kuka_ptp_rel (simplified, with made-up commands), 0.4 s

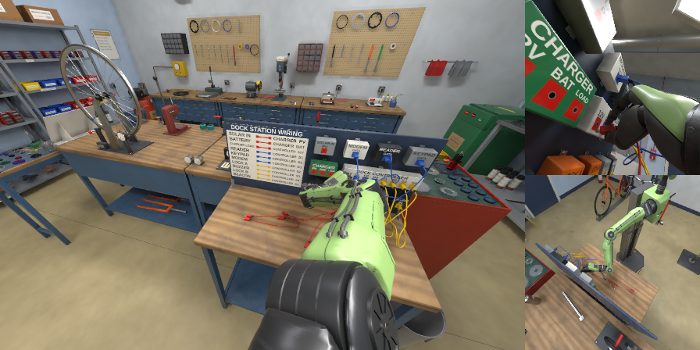R joints -40 75 65 -101 137, 78 -825 214, -50 -76 -41, -32 -27 91, 1, tips 14 34 123, 23 56 125, 7 46 62, -10 44 56. Torso joints 809. Base. Head -60 36. Camera 94 -76 701, 41 -70 -58, -86 -50 0

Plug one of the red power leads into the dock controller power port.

GRIP(0.0)
SET_thumb({thumb_x 2.1, thumb_y 0.8, thumb_z 0.6})
